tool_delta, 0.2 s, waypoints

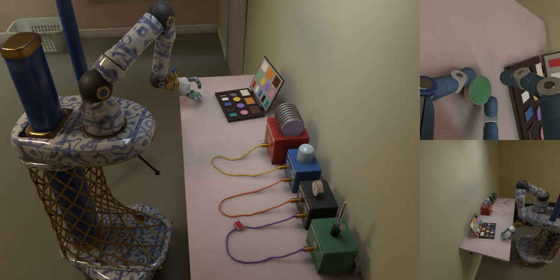R -65 959 1494, 62 58 53, 78 -41 -47, 36, tips 0 -28 146, 20 11 145, -23 15 146. Base. Camera 1002, 0 65 76, 100 0 0

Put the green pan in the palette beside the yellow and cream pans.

R523526530496489508499t500501500i502501501m500496500 B500500500
